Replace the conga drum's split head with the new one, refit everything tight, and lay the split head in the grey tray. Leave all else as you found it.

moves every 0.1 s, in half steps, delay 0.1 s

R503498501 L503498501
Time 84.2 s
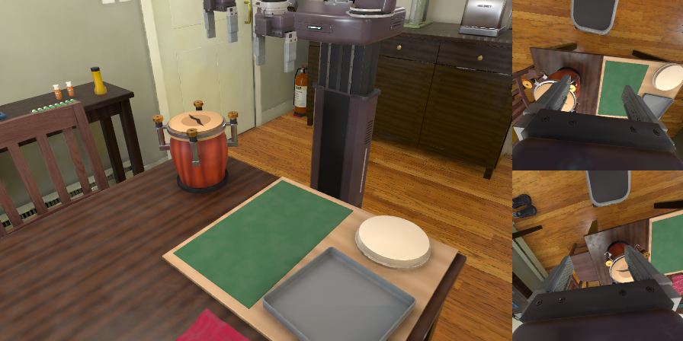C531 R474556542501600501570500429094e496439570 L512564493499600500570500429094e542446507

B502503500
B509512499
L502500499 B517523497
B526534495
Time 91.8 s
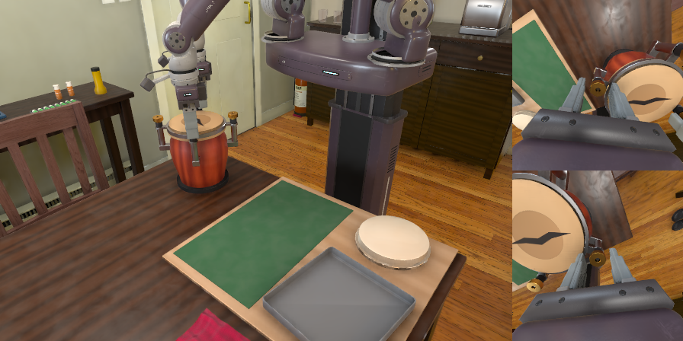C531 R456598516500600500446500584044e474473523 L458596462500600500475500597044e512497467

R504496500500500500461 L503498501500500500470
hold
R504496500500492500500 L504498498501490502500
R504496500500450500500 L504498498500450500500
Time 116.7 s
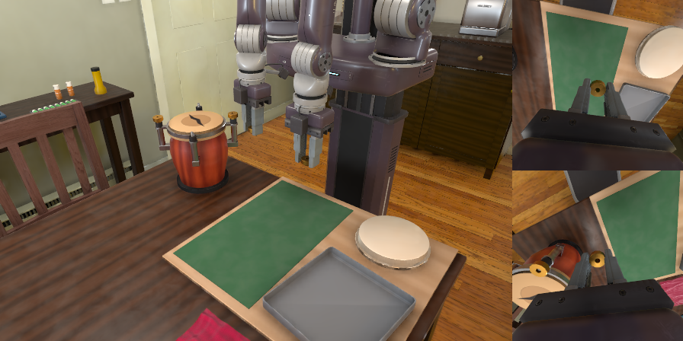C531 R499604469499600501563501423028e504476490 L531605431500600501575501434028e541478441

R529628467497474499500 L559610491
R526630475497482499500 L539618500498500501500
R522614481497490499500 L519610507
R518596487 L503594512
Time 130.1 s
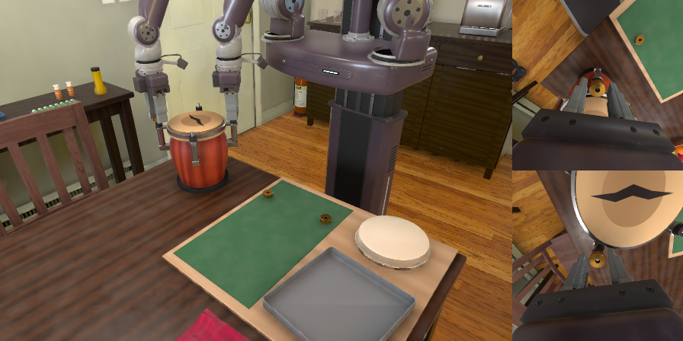C531 R432598488500600500557500418038e467484509 L482597490500600500487500401038e523484483

R502498499500624500500 L504498500501624502500
R504498500500622500500 L504500500500622500500
R503498501498622501500 L503500501500622500500
R502498499498624501500 L502500499500624500500
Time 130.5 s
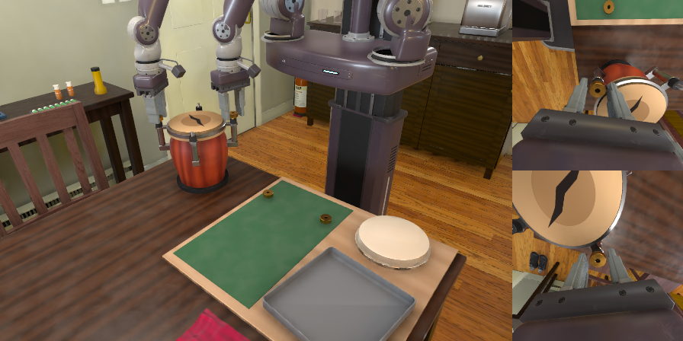C531 R432598488500600501472501404038e467484509 L482597490500600500415500447038e523484483

R502498499497624499500 L502498499501624502500
R504498500497624499500 L504498500501624502500
R503498501498624501500 L504498500500624500500
R503498501500624500500 L504500500500624500500
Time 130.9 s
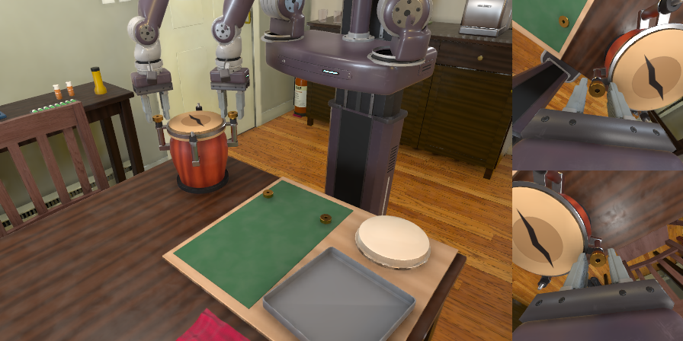C531 R432598488500600500412500452038e467484509 L482597490500600500403500523038e523484483

R502498499500624500500 L502500499502624499500
R504500498498624501500 L502500499502624499500
R504500498498616501500 L502498499501616502500
R503498501498574501500 L503498501501574502500
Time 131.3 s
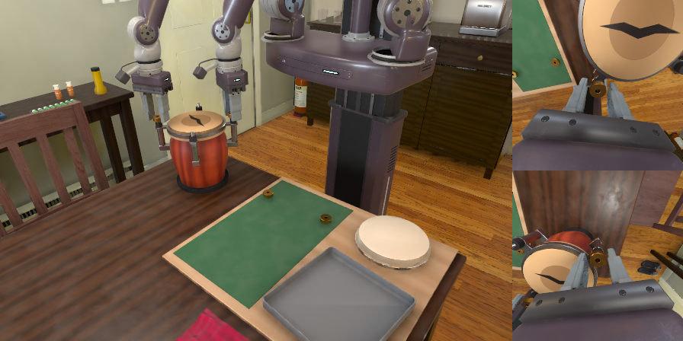C531 R432598488500600500412500548038e467484509 L482597490501600500467500594038e523485483

R503496501500530500500 L503498501500530500500
hold
hold
R502498499500498500462 L502498499501498502462
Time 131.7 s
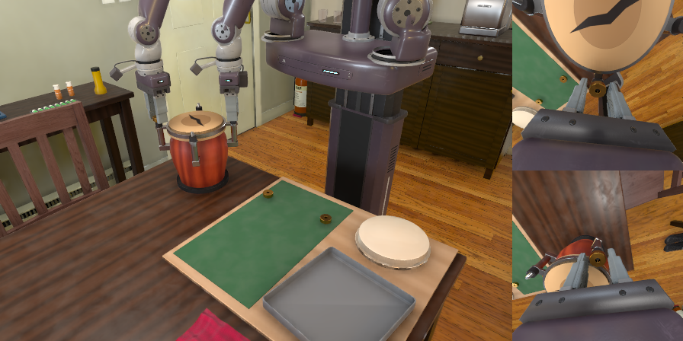C531 R432598488500600500433500574038e467484509 L482597490500600500500500600038e523485483

hold
hold
R504498500
R504498500500492500500 L504498498500492500500
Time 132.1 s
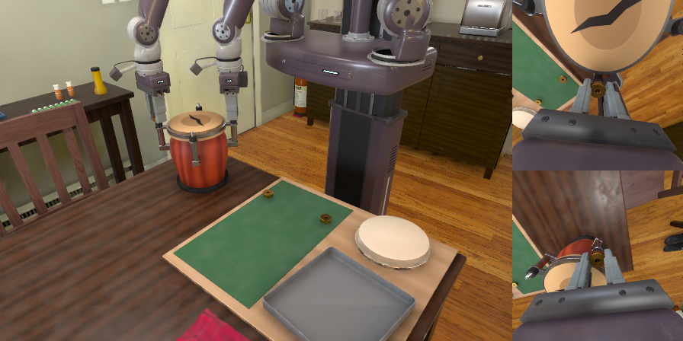C531 R431598488500600500433500574027e467484509 L482597490500600500499500600026e523484483

R504498500500450500500 L504498498500450500500
R504498500500406500500 L504498498500404500500
R504498500501382502500 L504498498500380500500
R504498500501376502500 L504498498500376500500
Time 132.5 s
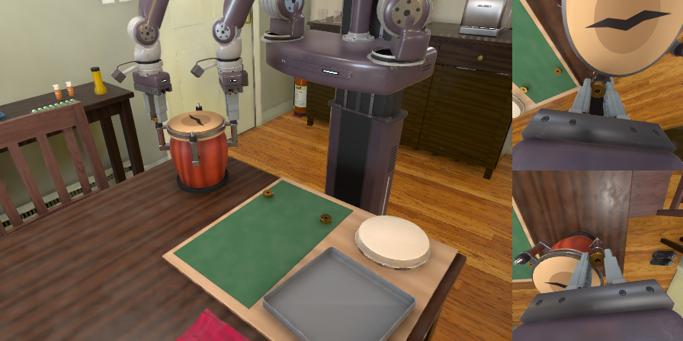C531 R431598488500600500412500547027e467484509 L482597490500600500466500594026e523484483

R504498500503374501500 L504498500499376498500
R504498500503374501500 L504498500499376498500
R504498500503376501500 L503498501499376498500
R504498500501376502500 L503498501499374498500
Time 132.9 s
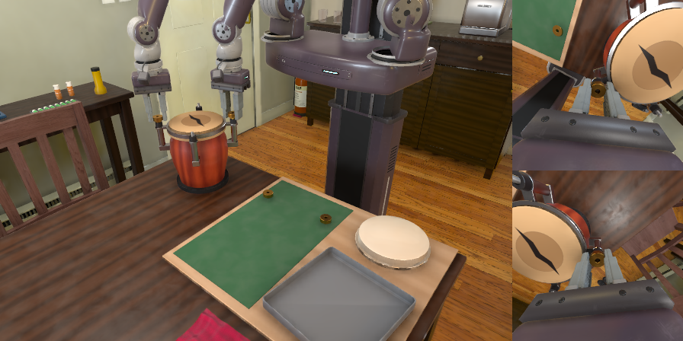C531 R431598488500600500408500460027e467484509 L482597490499600501405499532026e523484483

R504498500501376502500 L503498501499376498500
R504498500501374502500 L502498499499376498500
R504498500501374502500 L502498499499376498500
R504498500501376502500 L502498499499374498500
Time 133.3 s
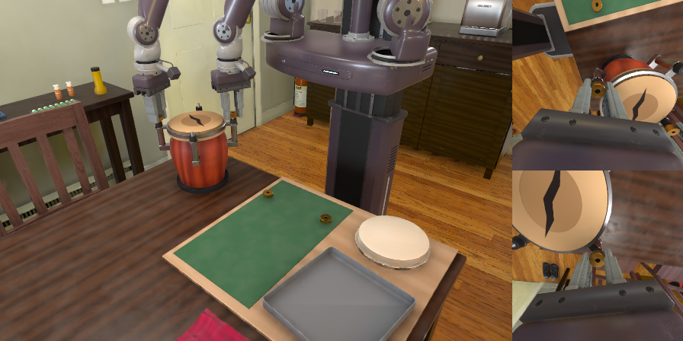C531 R431598488500600500474500404027e467484509 L482597490499600500416499446026e523484483

R504498500502376499500 L502498499499374498500
R504498500502376499500 L502498499499376498500
R504498500503374501500 L502498499501376497500
R504498500503374501500 L502498499501376497500
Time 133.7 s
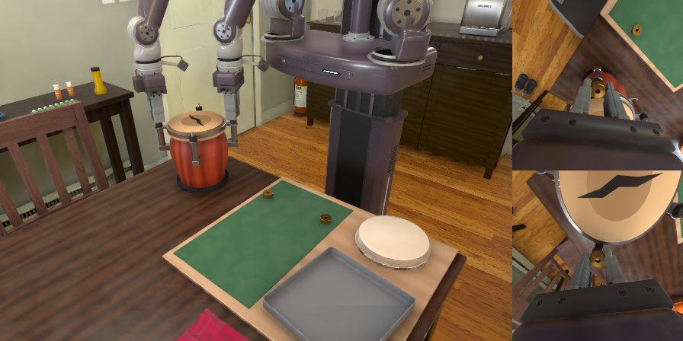C531 R431598488500600500559500419027e467484509 L482597490499600500490500400026e523484483

R504498500503376501500 L502498499500374500500
R504498500503376501500 L502498499500374500500
R504498500503374503500 L502498499500374500500
R504498500503374503500 L502498499500374500500
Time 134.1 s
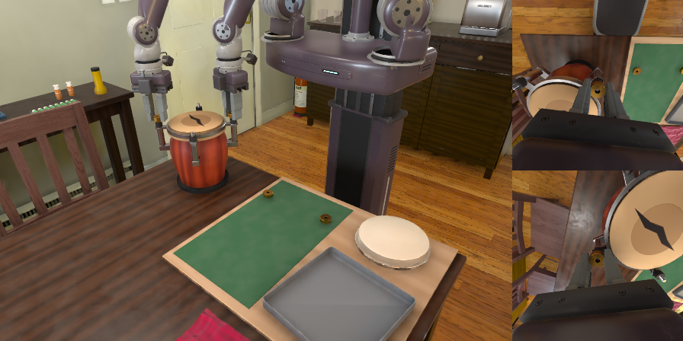C531 R431598488501600499600499495026e467484509 L482597490500600500572500430026e523484483

R504498500502374504500 L502498499500376500500
R504498500502374504500 L502498499500376500500
R504498500502376504500e497494497 L502498499500376500500e499502498
R504498500502376504500 L504498498499376498500
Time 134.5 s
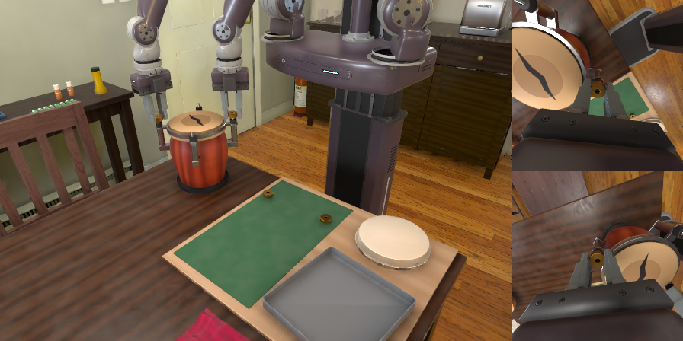C531 R431598488501600500565499576026e467485509 L482597490500600500599500513026e523484483

R504498500501374502500 L504498498499374498500
R504498500499382503500 L504498498499382498500
R504498500499424503500 L504498498499424498500
hold
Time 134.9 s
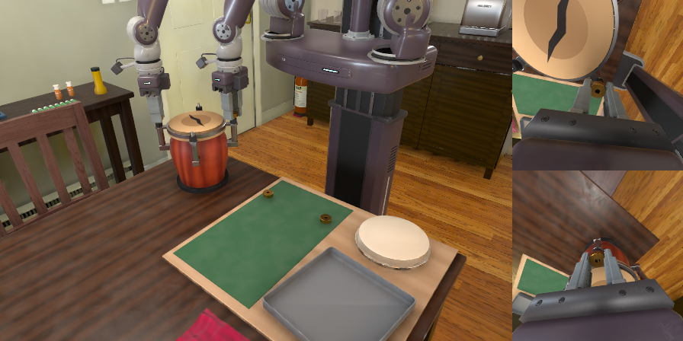C531 R431598488500600500483500599026e467484509 L482597490499600501553500585026e523484483

L504498498499496498500
hold
hold
R504498500500504500512 L504498498499506498512
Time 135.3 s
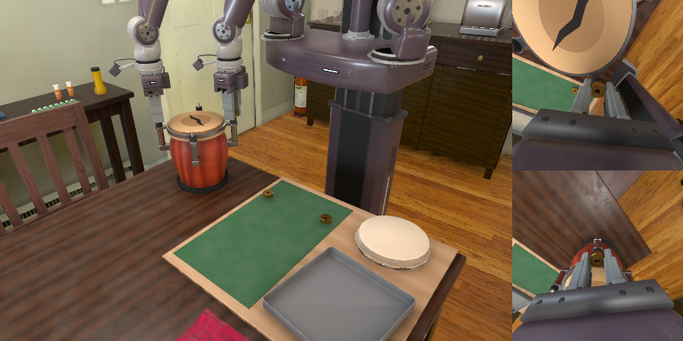C531 R431598488500600500470500596026e467484509 L482597490499600500542500591026e523484483

R504498500500516500500 L504498498499518498500
R504498500498558501500 L503498501500556500500
R502496499498598501500 L503498501500598500500
R502496499498620501500 L503498501500620500500
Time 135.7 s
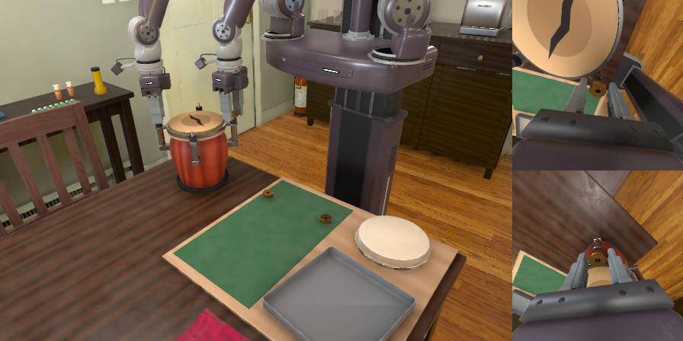C531 R432598488500600500497500600038e467484509 L482597490500600500565500576038e523484483

R502498499500624500500 L502498499500624500500
R502498499499624498500 L502498499502624499500
R503498501497624499500 L502498499502624499500
R503498501498624501500 L503498501500624500500
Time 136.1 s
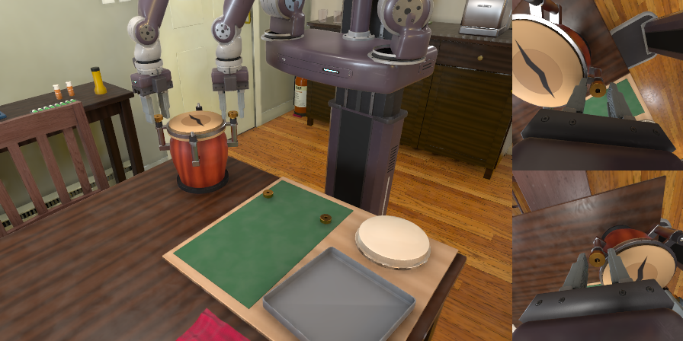C531 R432598488500600500568500574038e467484509 L482597490500600500600500509038e523484483

R503498501500624500500 L504498500501622502500
R504498498499624498500 L504498500503624501500
R504498498499624498500 L504498498502624499500
R502498499500624500500 L502500499500624500500
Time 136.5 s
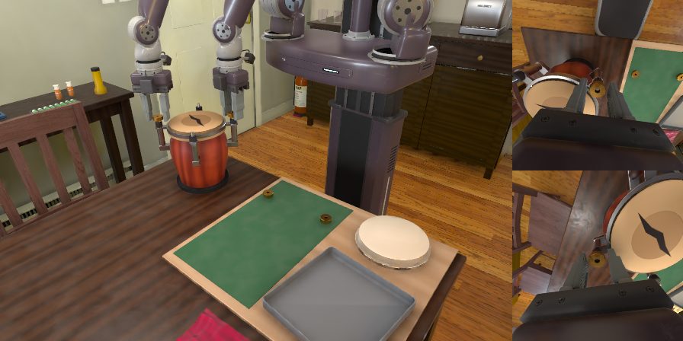C531 R432598488500600500598500482038e467484509 L482597490500600501561501421038e523484483

R503498501500624500500 L502498499500624500500
R503498501498624501500 L503498501500624500500
R503498501498624501500 L503498501501624502500
R502498499497624499500 L504500500501624502500
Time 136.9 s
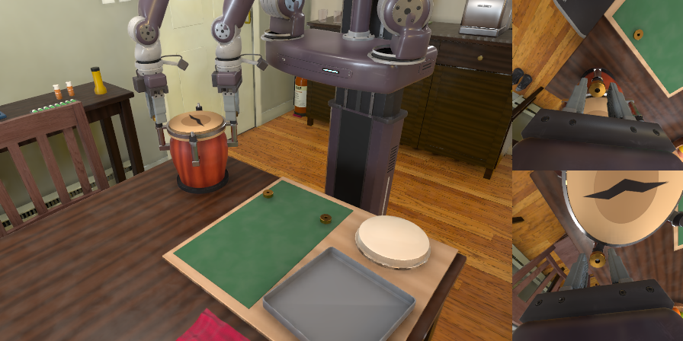C531 R432598488500600500547500412038e467484509 L482597490500600500477500403038e523484483

R504496498497624499500 L504498498500624500500
R504498500499624498500 L502498499500624500500
R503498501500622500500 L503498501500624500500
R502498499500624500500 L504498500500624500500
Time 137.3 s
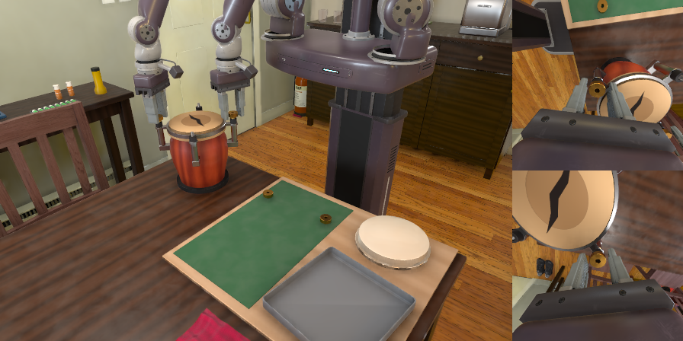C531 R432598488500600500461500408038e467484509 L482597490500600500410500457038e523484483

R502496499498624501500 L504498500500624500500
R504498500498624501500 L504500498501624502500
R503498501498624501500 L502500499503624501500
R502498499498624501500 L502498499502622499500
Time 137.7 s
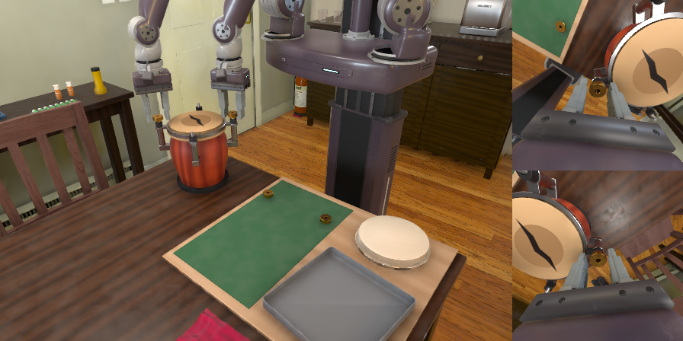C531 R432598488500600500404500472038e467484509 L482597490500600500410500544038e524484483

R502496499497624499500 L503498501500624500500
R504498498499624498500 L503498501501624502500
R503498501500616500500 L503498501501616502500
R502498499500574500500 L504498498500574500500
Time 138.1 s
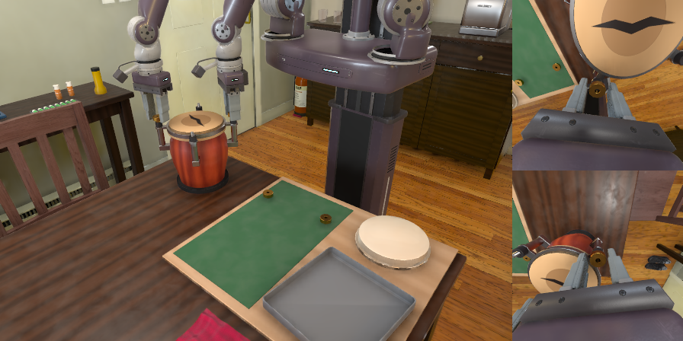C531 R432598488500600500418500557038e467484509 L482597490500600500477500597038e523485483

L504498498500530500500
R502498499500504500500
R504498500
hold
R503498501501500502462 L503498501500498500462
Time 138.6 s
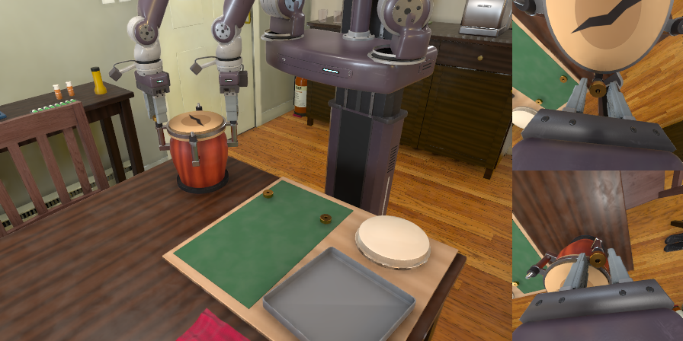C531 R432598488500600500433500574038e467484509 L482597490500600500500500600038e524485483

hold
hold
hold
R504496498500492500500 L504498498500492500500
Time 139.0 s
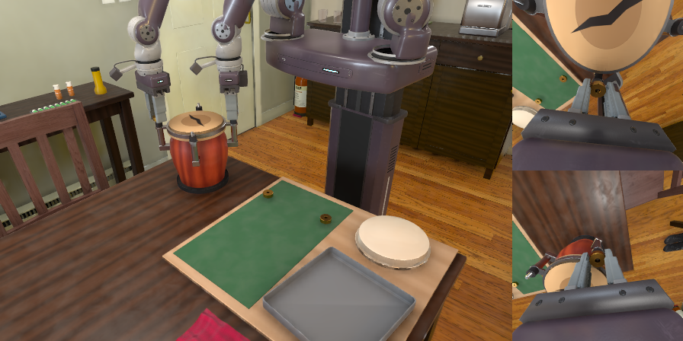C531 R432598488500600500433500574028e467484509 L482597490500600500499500600028e523485483

R504496498500450500500 L504498498500450500500
R504496498500404500500 L502498499500406500500
R504496500501380502500 L502498499498382501500
R504496500501376502500 L502498499498376501500
